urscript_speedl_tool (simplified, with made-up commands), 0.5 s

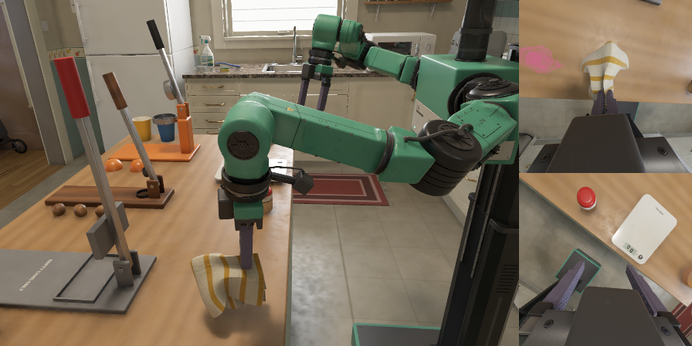R 131 274 1012, -19 98 -9, -44 0 90, 80. L -31 372 495, -5 99 16, -12 -17 98, 4. Camera 485, -1 41 91, 100 2 0

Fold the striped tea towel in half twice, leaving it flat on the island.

right: speedl(in_tool([0.001, -0.001, 0.000, 0.00, 0.00, 0.00]), a=5)
right: rq_move(0)
left: speedl(in_tool([-0.029, 0.095, 0.083, -0.36, 0.07, -0.28]), a=5)
left: rq_move(255)
